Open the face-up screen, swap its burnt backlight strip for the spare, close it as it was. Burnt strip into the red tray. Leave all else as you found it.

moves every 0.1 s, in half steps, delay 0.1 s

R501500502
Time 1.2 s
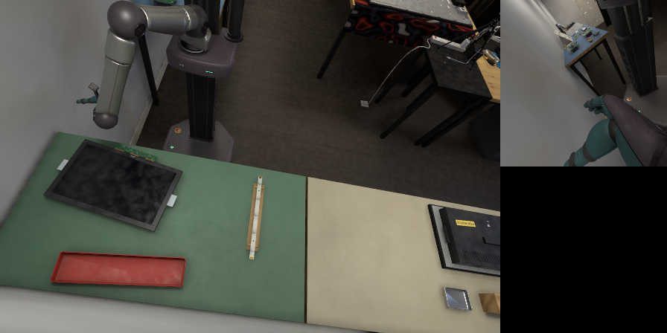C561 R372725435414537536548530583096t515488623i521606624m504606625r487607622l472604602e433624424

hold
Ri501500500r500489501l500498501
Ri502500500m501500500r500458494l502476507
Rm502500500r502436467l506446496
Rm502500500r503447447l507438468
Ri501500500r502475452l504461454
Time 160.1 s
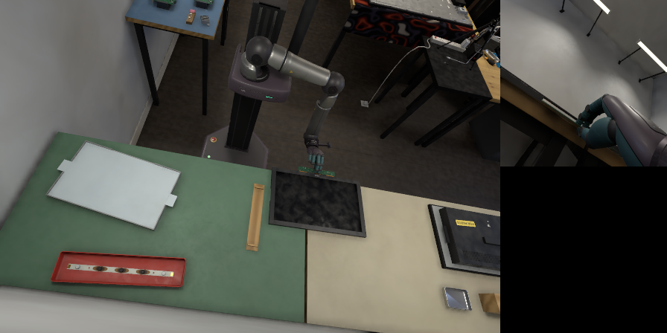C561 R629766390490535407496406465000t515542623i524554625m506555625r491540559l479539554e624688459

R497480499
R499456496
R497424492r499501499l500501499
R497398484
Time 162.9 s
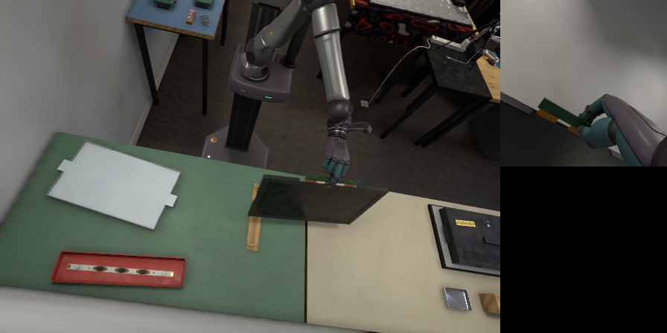C561 R596676335492581441488441420000t514545622i524554625m507555626r490543556l478542551e568598451

R341498506498508501500
R341496504
R341496504500508500500
R341496504500508500500
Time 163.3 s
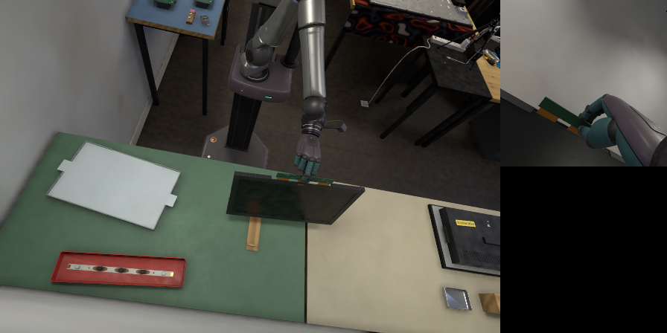C561 R573677335490580441486440421000t514545622i524554625m506555626r490543556l478542551e560595453

R341496504t510542470m497471478
R343496505497506499500
R341496506498506501500
R343496505498506501500
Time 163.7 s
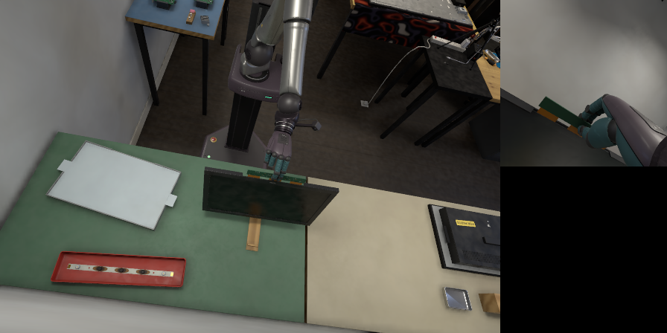C561 R549677335488580442483441421000t515545622i524554625m507555626r490543556l478542551e552593454

R341496504498506501500
R342496501498506501500
R342496501498506501500
R341496499498506501500
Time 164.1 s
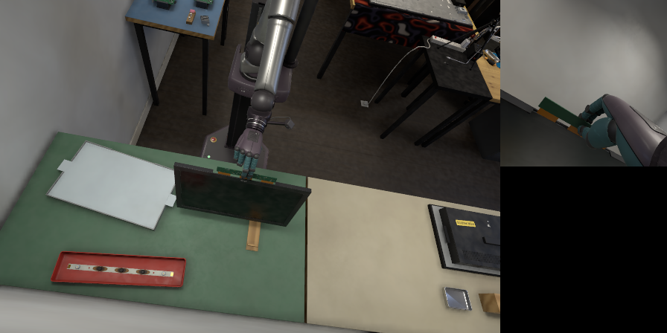C561 R525677335486580442481440422000t515545622i524554625m507555626r490543556l478542551e544593452

R342496497
R342496495498504501500
R341496493
R342494490498504501500i493472484m497470477
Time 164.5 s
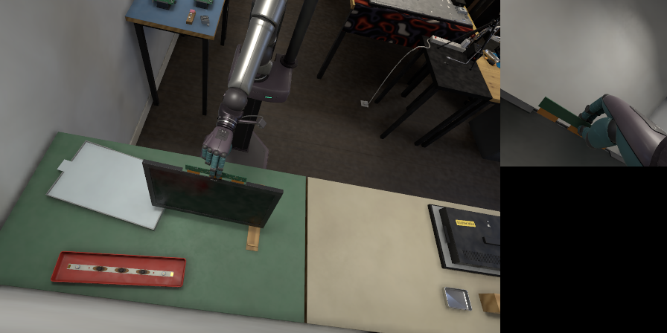C561 R501677334484580442479440423000t515545622i524554625m507555626r490543556l478542551e535594448

R342494488
R343494486e419530466
R342494484e412536466
R344494481e411540469
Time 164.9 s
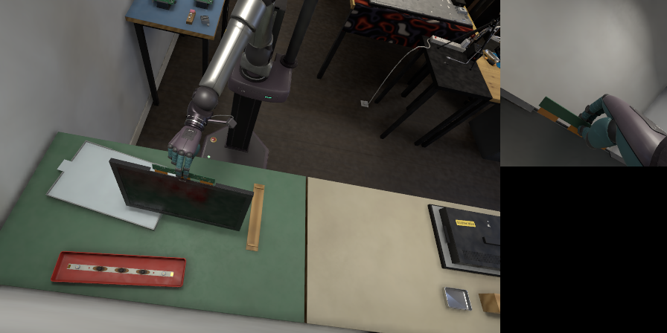C561 R477677332484580443478440423000t515545622i524554625m506555626r490543556l478542551e524597443

R346494481e406546471
R344492481t510541471i493472483m497470476e406552473
R346492481
R348492482
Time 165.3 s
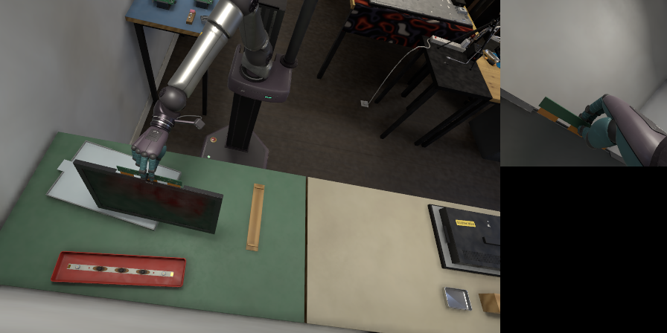C561 R454676328484580443478440423000t515545622i524554625m506555626r490543555l478542551e510604439

R358496487
R377498493
R415498499
R453496503
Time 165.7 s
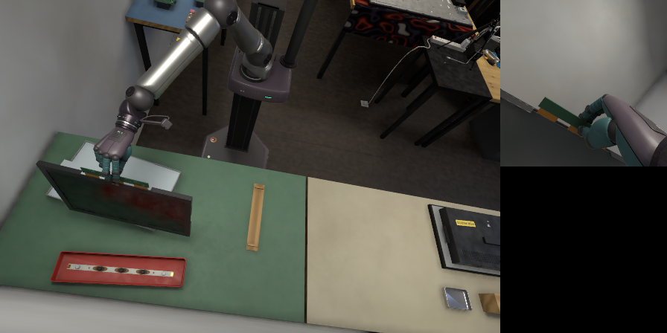C561 R431677325484580443478440423000t515545622i524554625m506555626r490543555l478542551e497613435

hold
hold
hold
hold
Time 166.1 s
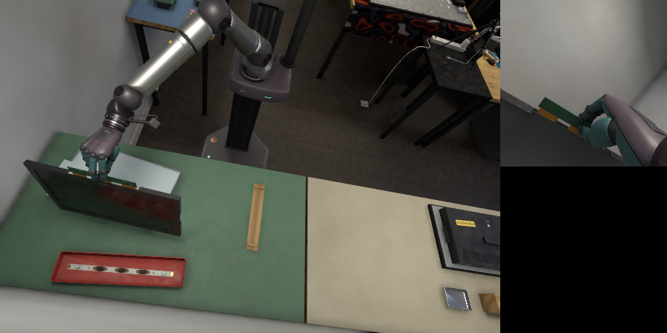C561 R425677325484580442478440423000t515545622i524554625m506555626r490543555l478542551e494616434

hold
hold
R505492502
R506492500
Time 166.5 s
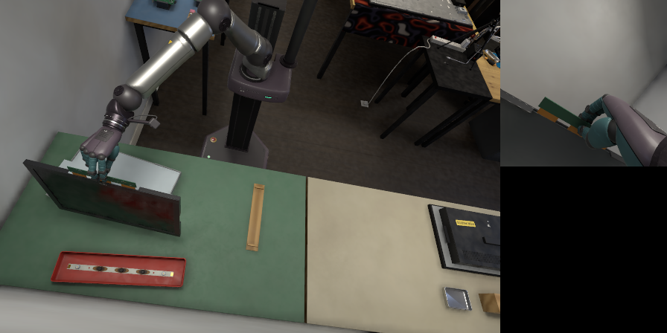C561 R425677325483580442477440423000t515545622i524554625m506555626r490543555l478542551e494616434

Rt510541472m497470475
hold
hold
hold
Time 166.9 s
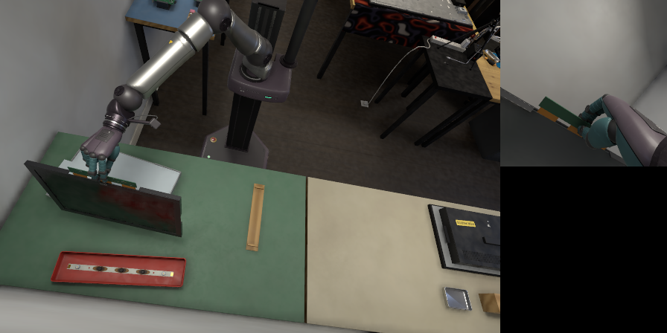C561 R425677325483580442477440423000t515545622i524554625m506555626r490543555l478542551e494616434

R486498507
R468500511
R456502515
R458504514
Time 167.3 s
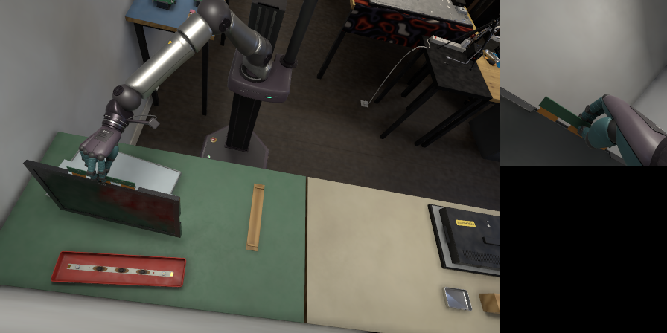C561 R424677325483580442478440423000t515545622i524553625m506555626r490543555l478542551e493617433

R472500512
hold
R498496505
hold
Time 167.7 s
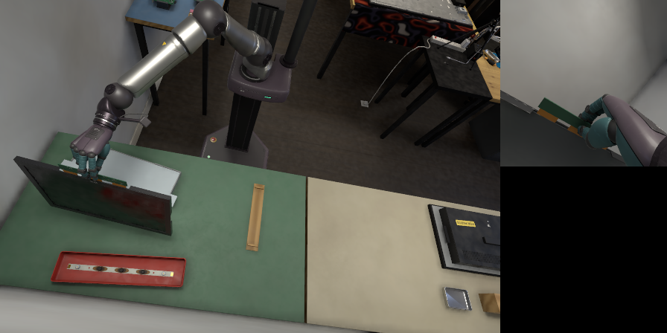C561 R418678327483580442477440423000t515545622i524553625m506555626r490543555l478542551e491619433

Rt510541472m497469474
hold
hold
R501496504
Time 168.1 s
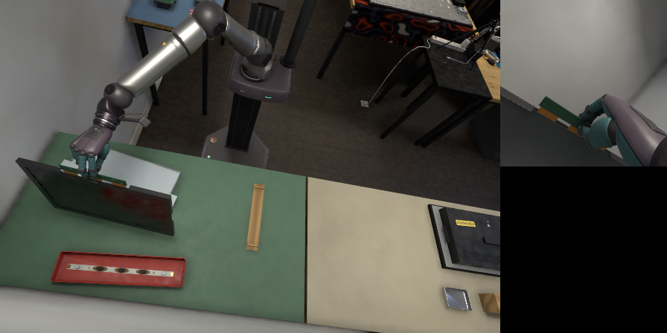C561 R418678327484580442477440423000t515544622i524553625m506555626r490543555l478542551e491619433

R499498503
R491500505
R482502508498502501500
R468504511498504501500
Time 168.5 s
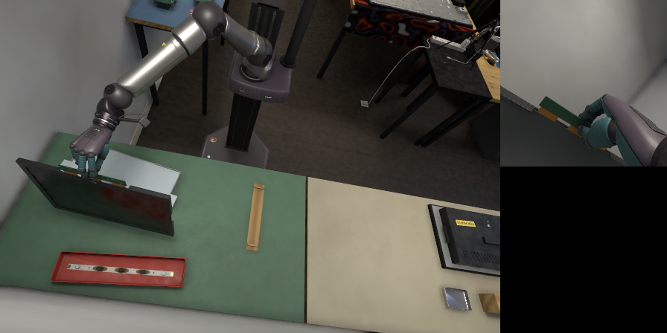C561 R417679327484580442477440423000t515544622i524553625m506554626r490543555l478542551e490620433

R456504515
R446508516500506500500
R440508516498506501500
R440510516498506501500
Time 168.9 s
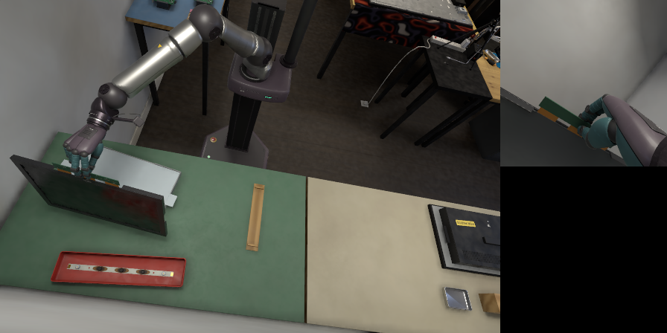C561 R411680328482580443476440424000t515544622i524553625m506554626r490543555l478542551e487623432

R444512517498506501500
R453512516498506501500
R462512513
R475514508
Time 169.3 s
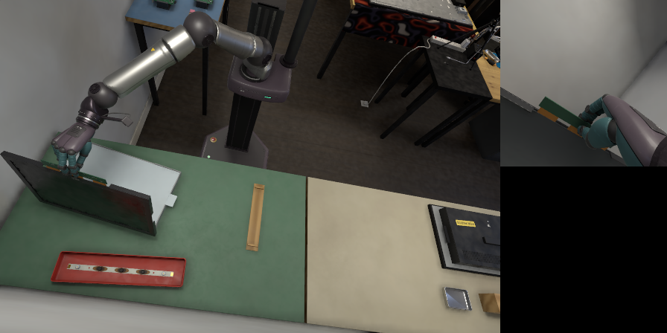C561 R402683330481580443474440424000t515544622i524553625m506554626r490543555l478542551e483628431

R487514506498502501500
R495516504
R500516506
R505514515
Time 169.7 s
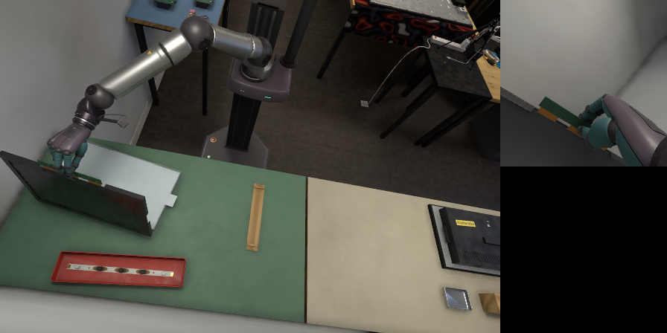C561 R399686331480580443473440425000t515544622i524553625m506554626r490543555l478542551e481631431

R509512527i493472483m497469473
R512508536
R514504542
R514508540
